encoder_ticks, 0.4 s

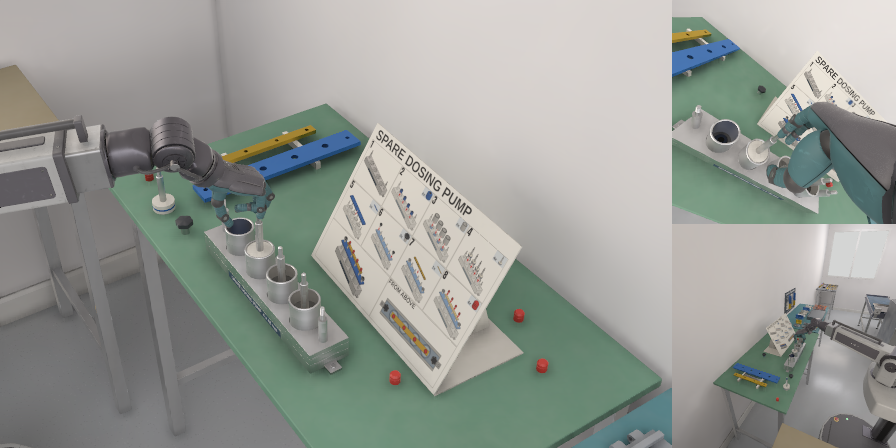R joints 20 95 38 14 -59 -23, 649 -158 190, 2 1 -100, 100 0 2, 42, tips 15 19 122, 24 77 123, 6 76 123, -8 31 78, -18 32 70. Torso joints 695. Base. Camera 159 -1388 1220, 38 68 -63, 87 -49 -1
2274,3125,38,2212,1375,1785,42,15,19,122,24,77,123,6,76,123,-8,31,78,-18,32,70,695,0,0,2048

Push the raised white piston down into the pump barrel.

2274,3091,37,2212,1400,1776,42,15,19,123,24,76,123,6,76,123,-8,31,77,-18,32,71,694,0,0,2048
